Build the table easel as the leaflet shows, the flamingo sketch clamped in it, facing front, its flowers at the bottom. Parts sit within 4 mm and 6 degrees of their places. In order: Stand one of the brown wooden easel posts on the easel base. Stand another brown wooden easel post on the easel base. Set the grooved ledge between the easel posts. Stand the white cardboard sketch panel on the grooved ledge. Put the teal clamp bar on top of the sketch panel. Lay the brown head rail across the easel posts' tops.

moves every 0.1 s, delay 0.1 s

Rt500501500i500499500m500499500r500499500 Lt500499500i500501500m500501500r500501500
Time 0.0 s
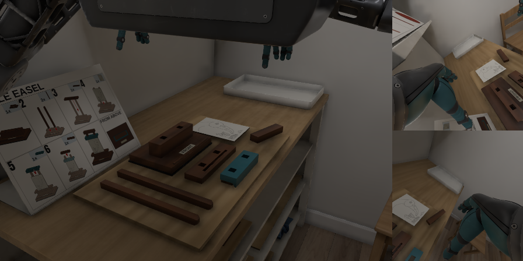C524 R551552482500600501549500587096t515488623i521606624m504606625r487607622e612517407 L454546501500600500450500414096t515512623i521394624m504394625r487393622e400540414

R504504495t500512501i500488501m500488500r500488500 L504508499499499500500t500489501i500512501m500512500r500512500
R510511486t500512501i500485501 L511520498499498500500t500487501i500515501r500512500
R517520476t500507500i500493500m500488500r500489500 L518533496498497500500t500486501i500513500m500512500r500511500
R522527468t500505500i500496500m500495500 L522542495497496500500t500487500i500512500m500512500r500512500
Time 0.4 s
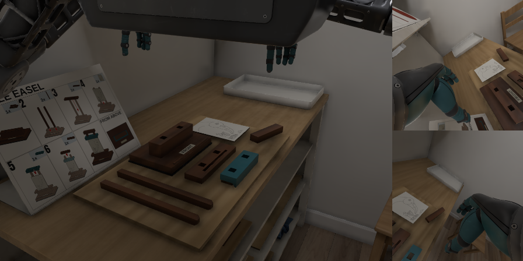C524 R555556477500600501549500587078t515500624i521592625m504594625r488594622e617519401 L458554500500600498452498412076t515499624i521410625m504406625r487406622e402541412

R526532462t500505501m500499500r500497500e525506457 L526545493497496500500t500488500i500512500m500512500r500512500
R529535458t500514501i500492501m500498500e526502452 L531545490498497501500t500488500i500512500m500512500r500512500
R530535457t500505500i500498500e524500448 L535542487499498501500t500489500i500510500m500512500r500512500
R529535457t500509500i500496500m500496500e521498447 L538538485t500492500i500505500m500505500r500505500
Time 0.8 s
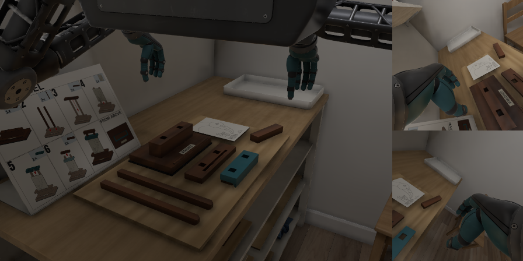C524 R567571459500600501549499587064t515510625i521587626m504590625r488591622e627521380 L472573496499600494456494410045t515483625i521425625m504422625r488422622e407545408

R528535459t500493500i500504500m500500499e517495450 L540534483t500498500i500503500m500505500r500505500
R527533461t500493500m500501500e514492452 L543530481t500502500i500501500m500501500r500503500
R523527467e510491460 L545524479501502500500t500494499i500505499m500504499
R518521474 L545519478502503500500t500499500i500501500m500501500
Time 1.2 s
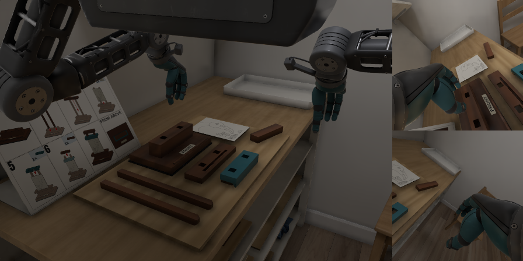C524 R578585443500600501549500587071t515504625i521590626m504590625r488591622e633518360 L491586487499600495455495411037t515480624i521429625m504427625r488427622e417550404

R514517481500499500500 L542514479503503499500t500492499i500504500m500503500
R511513485 L538512481503503499500t500501500i500498500m500500501
R507508490 L532508485502503499500i500498500
R503503496 L524506489502503500500m500499500e504504506
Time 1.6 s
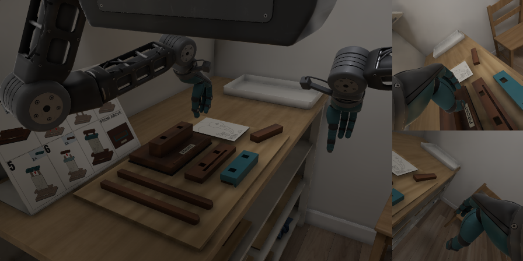C524 R583591436500600501549499587072t515503625i521590626m504591625r488591622e634516352 L507591479500600499451499413034t515477624i521429625m504428626r488427622e426554401

L515504493e497502510
L505502497e497500506
R500500500
hold
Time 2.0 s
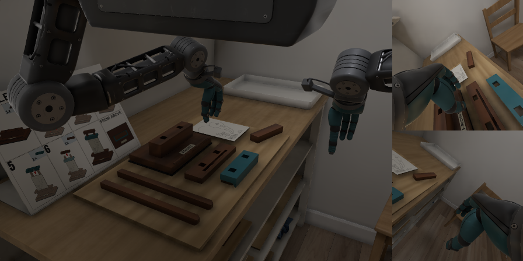C524 R583591436500600501549499587072t515503625i521590626m504591625r488591622e634516352 L511592477500600500449500414036t515478624i521428625m504428625r488427622e425554404

hold
hold
L500499500
R500496500e501495501 L500496500e500496500
R500489500e501489501 L500490500e500490500
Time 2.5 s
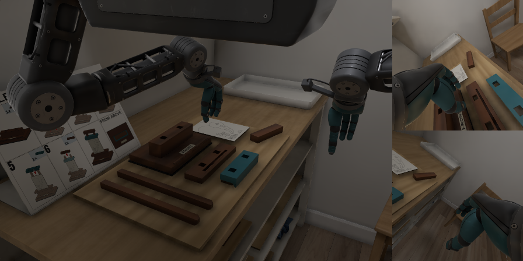C524 R583590436499600501549500587072t515503625i521590626m504591625r488591622e634515352 L511591477500600500450500414036t515479624i521428625m504428625r488427622e425553403

R500483501e500483500 L500483500e500483500
R500478500e500479500 L500477500e500480500
R500475500e501477499 L500474500e500479501
R501475500e501478499 L500476500e500480501
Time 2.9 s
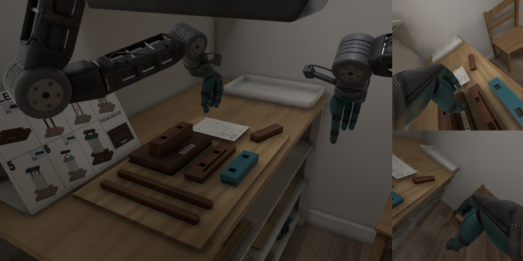C524 R583581436500600501549500587072t515503625i521590626m504591625r488591622e635506352 L511582477500600500450500414036t515479624i521428625m504428625r488427622e425545404

R500478500e500479500 L500479500e500480500
R499480500e500480500 L500480500e500480500
R499480500e500480500 L500480500e500480500
R500480500e500480500 L500480500e500480500
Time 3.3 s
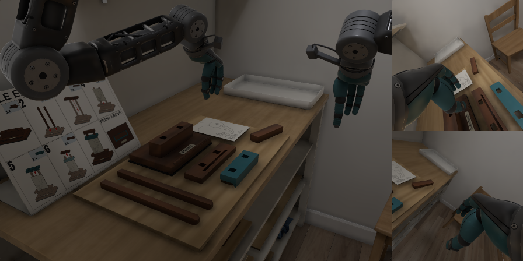C524 R583571436500600501549500587072t515503625i521590626m504591625r488591622e635497352 L511573477500600500450500414036t515479624i521428625m504428625r488427622e425537404

R500480500e500480500 L500480500e500480499
R500481500e500480500 L500481500e500480499
R500482500e500480500 L500482500e500480500
R500481500e500480500 L500481500e500480500
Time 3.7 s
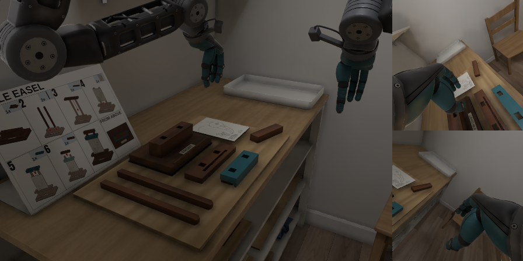C524 R583563436500600501549500587072t515503625i521590626m504591625r488591622e635488352 L511564477500600500450500414036t515479624i521428625m504428625r488427622e425528404

R500480500e500480500 L500480500e500480500
R500483500e499481500 L500483500e500480499
R500489500e499485501 L500489500e499482499
hold
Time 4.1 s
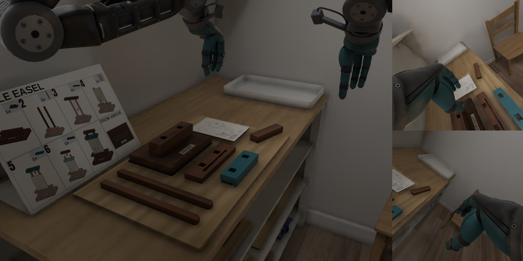C524 R583556436500600501549500587072t515503625i521590626m504591625r488591622e634481352 L511557477500600500450500414036t515479624i521428625m504428625r488427622e425519403

hold
hold
hold
hold
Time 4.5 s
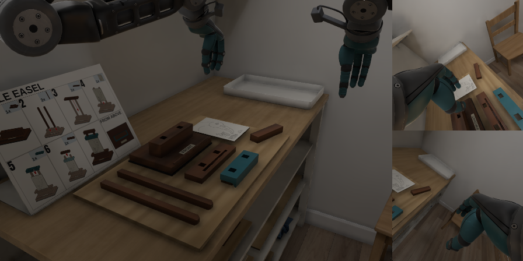C524 R583556436500600501549500587072t515503625i521590626m504591625r488591622e634480352 L511557477500600500449500414036t515479624i521428625m504428625r488427622e425519403

hold
B501500504
B504500510
B507500517
B510500524
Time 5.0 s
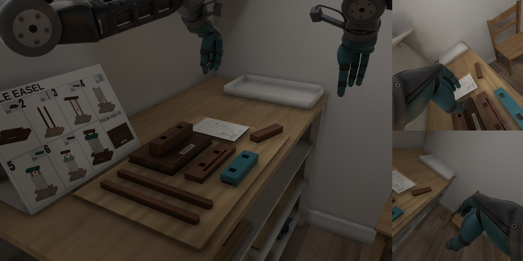C524 R582556439500600501546500589072t515503625i521590626m504591625r488591622e636480357 L509557479500600500452500412036t515479624i521428625m504428625r488427622e425519403

B512499531
B515499537
B518499543
B522497549
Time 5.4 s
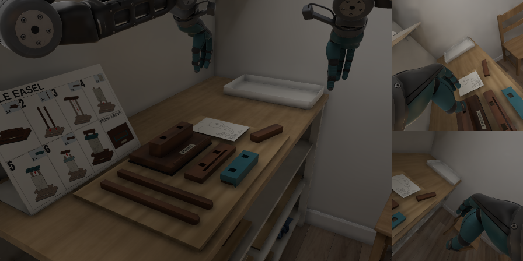C524 R578556453499600501536500593072t515503625i521590626m504591625r488591622e641480377 L501557484500600500462500408036t515479624i521428625m504428625r488427622e426519399

B524496554
B527495559
B530493564
B532491569
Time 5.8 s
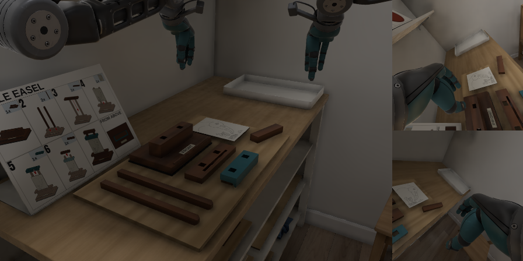C524 R571556475499600501519500598072t515503625i521590626m504591625r488591622e646480411 L490557492500600500479500402036t515479624i521428625m504428625r488427622e431519395

B534488572
B536485575
B537483578
B537480581
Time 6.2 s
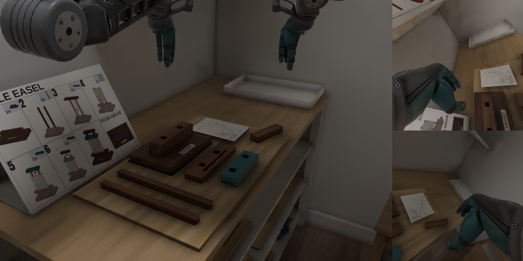C524 R560556500499600500496499600072t515503625i521590626m504591625r488591622e648480455 L477557499500600500501500400036t515479624i521428625m504428625r488427622e442519391

B537476583
B537473584
B536471584
B534469584
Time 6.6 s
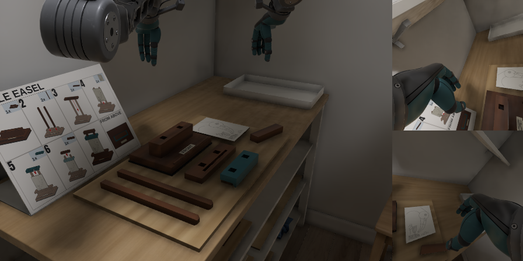C524 R546556524499600500471500596072t515503625i521590626m504591625r488591622e642480503 L467557502500600500527500404036t515479624i521428625m504428625r488427622e459519388

B531467584
B528465583
B525465581
B522465579
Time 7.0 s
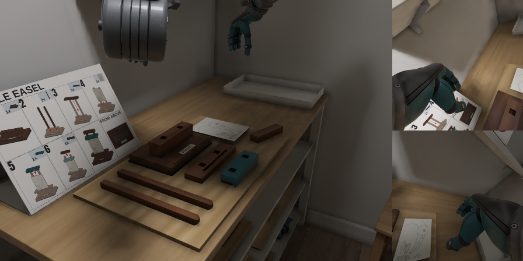C524 R532556542499600500448500586072t515503625i521590626m504591625r488591622e629480545 L460557500500600500550500413036t515479624i521428625m504428625r488427622e481519388

B519466576
B516467573
B513468569
B510470565
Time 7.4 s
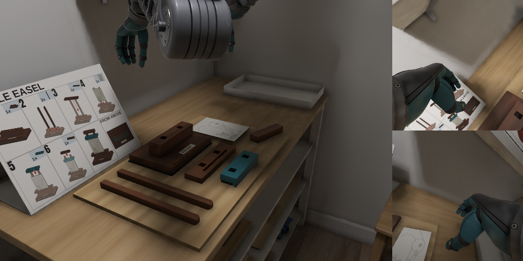C524 R518556551499600500430500572072t515503625i521591626m504591625r488591622e613480576 L458557494500600500568500427036t515479624i521428625m504428625r488427622e503519390

B508473561
B506476556
B504478551
B502481545
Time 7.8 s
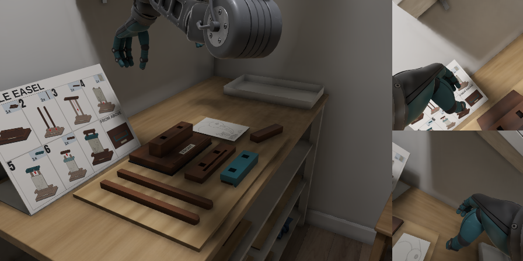C524 R508556554499600500419500559072t515503625i521590626m504591625r488591622e597480595 L459557487500600500580500440036t515479624i521428625m504428625r488427622e521519393

B501484538
B501487532
B501489526
B500492519
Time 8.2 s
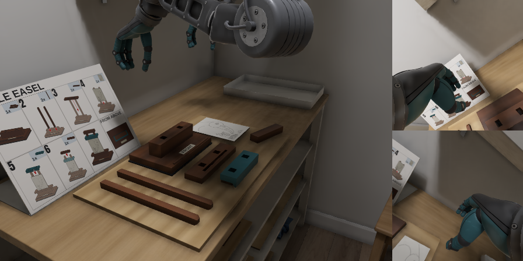C524 R503556554499600500414500550072t515503625i521591626m504591625r488591622e587480603 L460557482500600500585500448036t515479624i521428625m504428625r488427622e532519395

B500495512
B500498506
hold
hold
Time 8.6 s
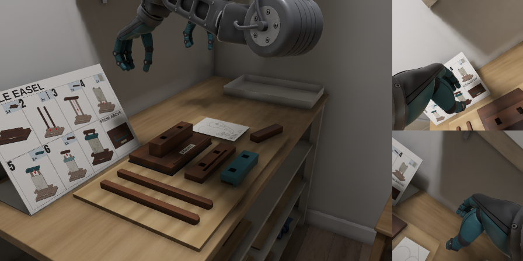C524 R502556553499600500412500548072t515503625i521590626m504591625r488591622e585480605 L461557481500600500587500450036t515479624i521428625m504428625r488427622e535519395

hold
hold
R500506500500494500500 L503507493500494500500
R500512501500488500500 L507514486500487500500
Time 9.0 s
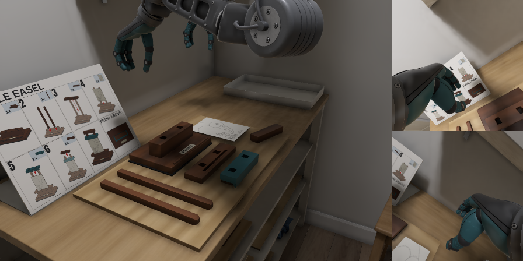C524 R501557553499600500411499545072t515503625i521591626m504591625r488591622e585480605 L461558480500600500588500453036t515479624i521428625m504428625r488427622e537519396

R501517501500483500500 L511521479500481500500e524492496
R499519500500480500500 L511525475500476500500e517491490
R499521500500479500500 L512528472500472501500e511491488
R500521501500479500500 L514529471500470501500e511493493
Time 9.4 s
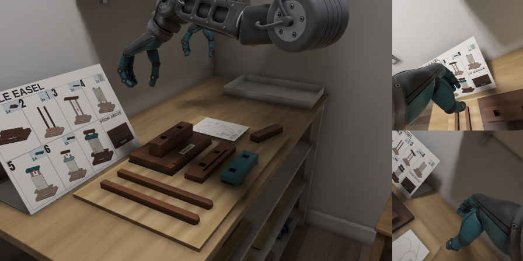C524 R501565553500600500402500518072t515503625i521591626m504591625r488591622e587478606 L466568470500600500599500486036t515479624i521428625m504428625r488427622e545515392

R499518502499481501500 L514529471500470500500e510495497
R499515501499484501500 L513529472500470500500e507497500
R500511501500488500500 L512528472500470500500e499499498
R500508500500492500500 L513528472500470500500e498501499
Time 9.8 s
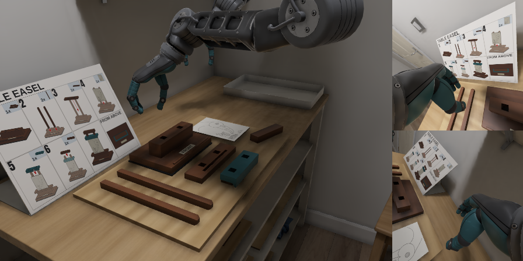C524 R501572554499600500400499494072t515503625i521591626m504591625r488591622e586477607 L472581457501600501595499531036t515479624i521428625m504428625r488427622e547513391

R499505500500496500500 L513528471499470501500e498502501
L514529471500470500500e496502502
R500499500 L513531471500471500500e495503503
L512533472500473500500e492504504
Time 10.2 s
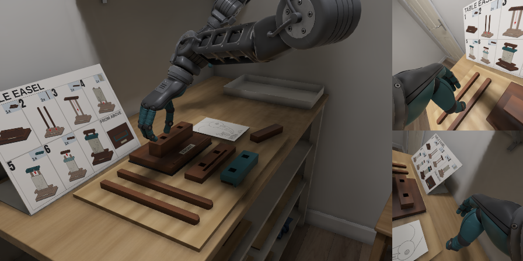C524 R501573554499600500401499490072t515503625i521591626m504591625r488591622e585477607 L478594445500600501573499569036t515479624i521428625m504428625r488427622e546514391

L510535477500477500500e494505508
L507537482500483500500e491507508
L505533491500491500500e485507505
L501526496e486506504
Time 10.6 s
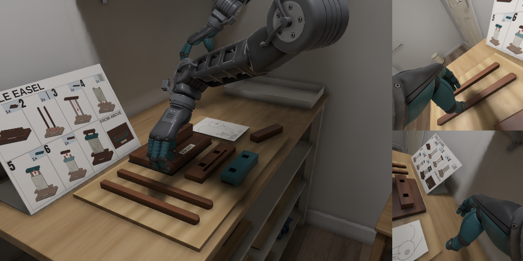C524 R501573554499600500400499490072t515503625i521591626m504591625r488591622e586477607 L481610437500600501553500585036t515479624i521428625m504428625r488427622e542517394

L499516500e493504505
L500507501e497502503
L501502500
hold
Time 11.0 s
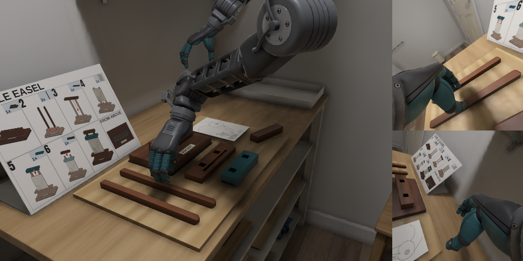C524 R501573554499600500400499490072t515503625i521591626m504591625r488591622e586477607 L481614437500600501553500585036t515479624i521428625m504428625r488427622e540518395

hold
hold
L512500502t500499500m500501500r500501500
L525500503500501499500t500495500i500502500m500502500
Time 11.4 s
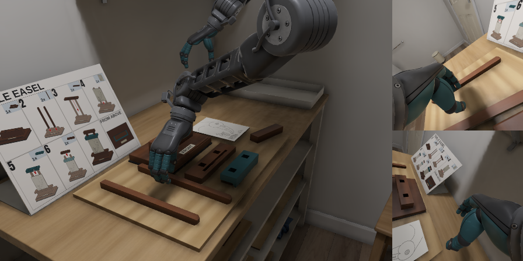C524 R501573554499600500400499490072t515503625i521591626m504591625r488591622e586477607 L483614437500600501553500585036t515478624i521428625m504428625r488427622e541517395

L533500504500502499500t500499500i500500501m500501500
L531500504500502500500i500501500
L527500504500502499500i500500499
L520500503i500500499
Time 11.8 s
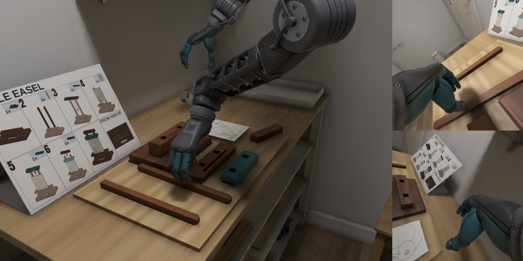C524 R501573554499600500400499490072t515503625i521591626m504591625r488591622e586477607 L496614439501600501555499583033t515477624i521429625m504429625r488428622e547515394

L511500501500501500500i500499500
L505501500
L501500500
hold
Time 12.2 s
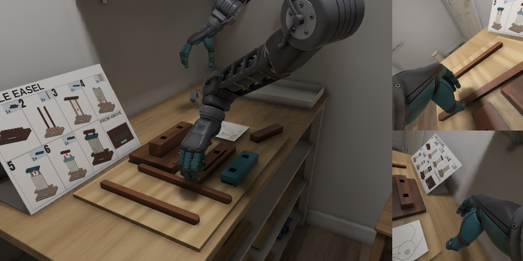C524 R501573554499600500400499490072t515503625i521591626m504591625r488591622e586477607 L499614439501600501556499583034t515477624i521428625m504429625r488428622e549514394

hold
hold
L500508500e488504498
L500515500e481507498
L499518499e485507502
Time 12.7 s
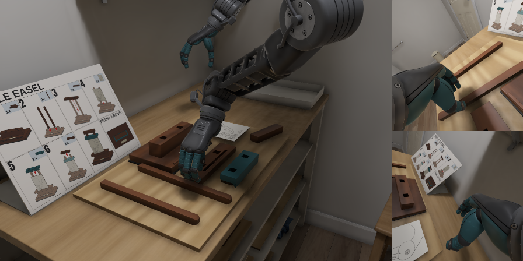C524 R501573554499600500400499490072t515503625i521591626m504591625r488591622e586477607 L500616439501600501556499583034t515477624i521428625m504429625r488428622e545515393

L500518500t500496500i500504500m500505500r500505500
L500517500
L500514500t500496500i500504500m500505500r500505500
L500508500t500497500i500504500m500505500r500505500
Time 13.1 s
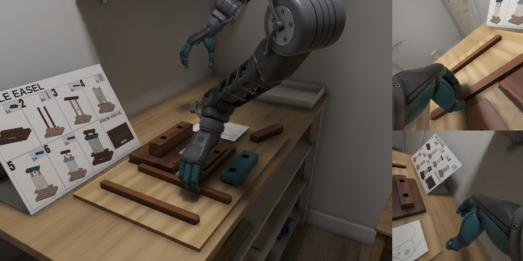C524 R501573554499600500400499490072t515503625i521591626m504591625r488591622e586477607 L500624439501600501556499583026t515474624i521432625m504433625r488432622e542518396

Lt500497500i500504500m500505500r500505500
L500500499t500497500i500504500m500506500r500505500
Lt500501500i500504500m500506500r500505500
Lt500502500i500504500m500506500r500505500
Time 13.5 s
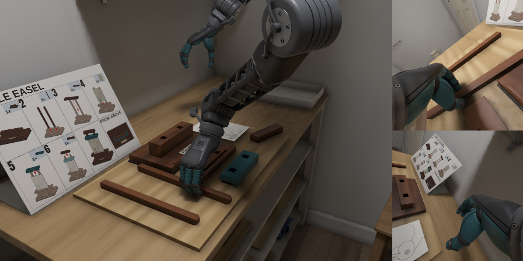C524 R501573554499600500400499490072t515503625i521591626m504591625r488591622e586477607 L500625439501600501556499583018t515471624i521437625m504440626r488439622e542518397

Li500504500m500500499r500505500
Li500504500r500505500
Li500505500
Li500505500r500500499
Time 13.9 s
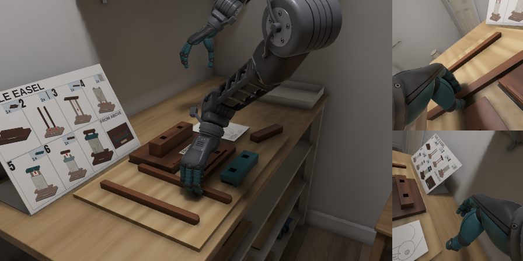C524 R501573554499600500400499490072t515503625i521591626m504591625r488591622e586477607 L499625439501600501556499583018t515474624i521442625m504441625r487444622e542518397

Li500505500
Lt500494499i500502499r500502499
Lt501486497i500505497m500502499r500501500
Lt502479494i499509495m500505498r500502499
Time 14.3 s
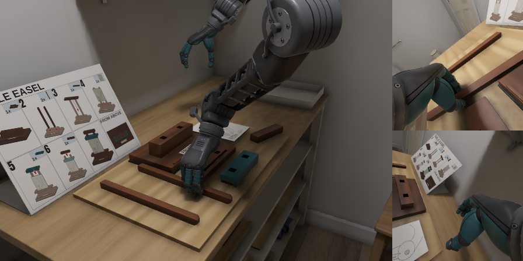C524 R501573554499600500400499490072t515503625i521591626m504591625r488591622e586477607 L500625439501600501556499583017t515474624i521444626m504440625r487444621e542518397

L500498500t502479493i499511495r501503499
L500484500502501501500t501480494i499513495m500504499
L500467500504503501500t501481495i499514495
L499453500510508503500e507476458
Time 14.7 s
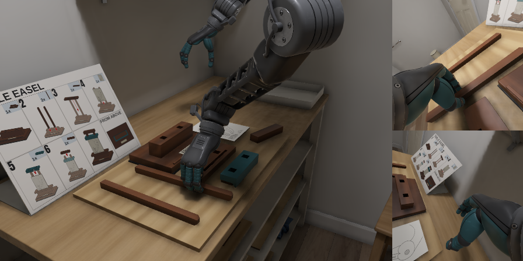C524 R501573554499600500400499490072t515503625i521591626m504591625r488591622e586477607 L500620439501600503557497582013t516471624i521443625m504443624r488444622e544515392

L497447504517513505500t500481494r500503499e501466445
L496454513522516506500e494466449
L495466524524517506500e487473460
L494476529524518506500
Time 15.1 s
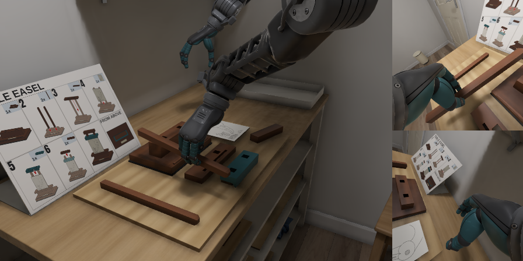C524 R501573554499600500401499490072t515503625i521591626m504591625r488591622e586477607 L498600444497596529572482567013t516471624i520443626m504443624r488444621e542502371

L492481530524518507500
L490484531525517507500
L491486532525517506500
L490487531524518506500
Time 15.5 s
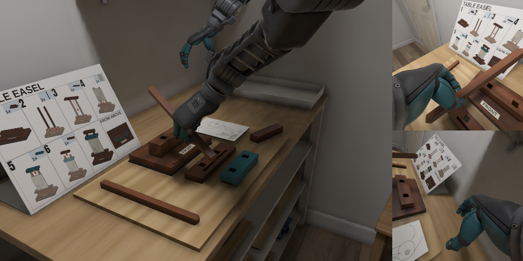C524 R501573554499600500400499490072t515503625i521591626m504591625r488591622e586477607 L495591458501579561588470537013t516470624i520443626m504443624r487444621e535497364

L490488531525518506500
L490488531525518506500e530510518
L492489531524517506500e550518536
L492490530523517506500e543524546
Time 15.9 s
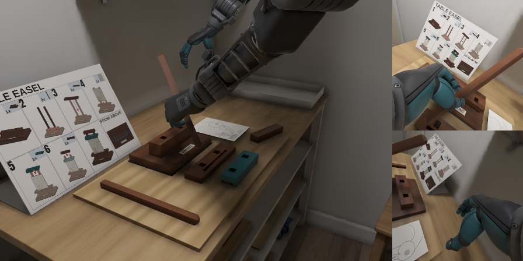C524 R501573554499600500400499490072t515503625i521591626m504591625r488591622e586477607 L492585473515553583596471501013t516470624i520443626m504443624r487444621e544501370

L489488532524517507500
L490491534523517506500t499482494r500503499
L489492535524516506500
L489499533522516505500
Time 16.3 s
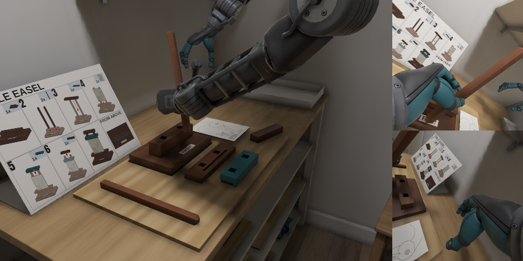C524 R501573554499600500400499490072t515503625i521591626m504591625r488591622e586477607 L489579488534524591594486468013t516471624i520443626m504443624r487444622e545513389

L491506530519514504500e456526534
L493510524515511504500e456519528
L494511517511508503500e463513524
L497508510506505501500e477508516
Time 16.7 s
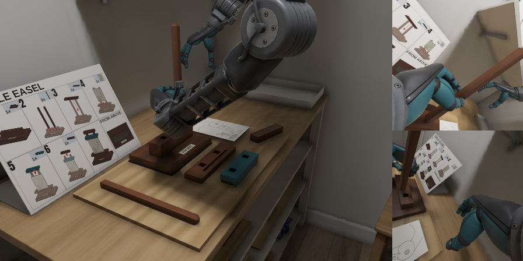C524 R501573554499600500400499490072t515503625i521591626m504591625r488591622e586477607 L486581499551502586586503449013t515471624i520443626m504443624r487444622e528522402

L499503504502502501500e490503507
L500501501
L500501500500500500500
hold
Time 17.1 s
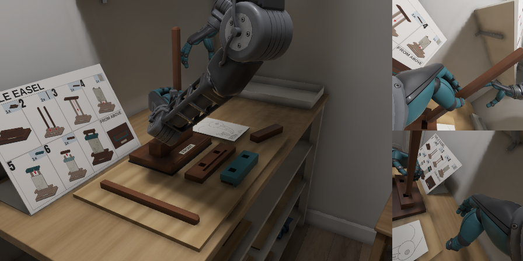C524 R501573554499600500400499490072t515503625i521591626m504591625r488591622e586477607 L486582501553499585585506447013t515471624i520443626m504443624r487444622e525523404

hold
L501500499
L503501498501500500500
L504501497501500501500
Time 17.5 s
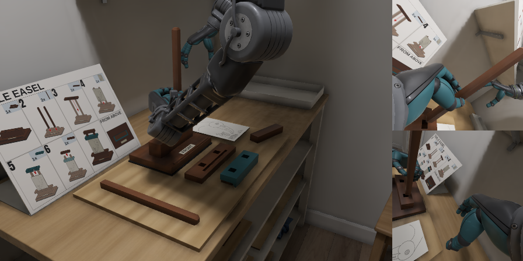C524 R501573554499600500400499490072t515503625i521591626m504591625r488591622e586477607 L486582501553499585585506447013t515471624i520443626m504443624r487444622e525523405

L503502497501500501500
L502504498
L501506500t499481494r501504498
L500508500
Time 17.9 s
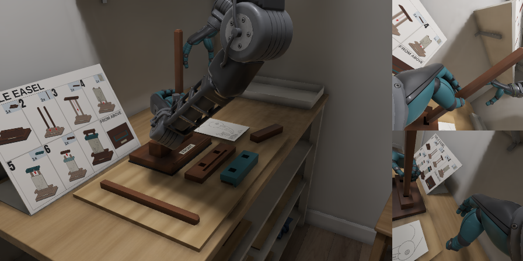C524 R501573554499600500400499490072t515503625i521591626m504591625r488591622e586477607 L487584500553498585585507447013t515471624i520443626m504443624r487444622e525523406

L500507500
L500504500
hold
hold
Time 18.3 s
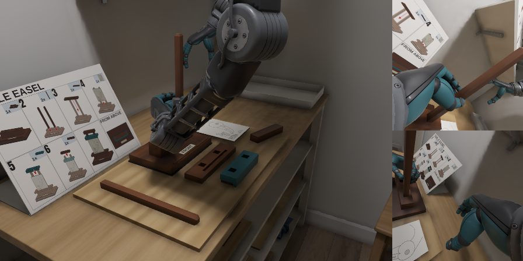C524 R501573554499600500400499490072t515503625i521591626m504591625r488591622e586477607 L487586500553498585585507447013t515471624i520443626m504443624r487444621e524524407

hold
L499510501
L499519501
L499519501
L500516500
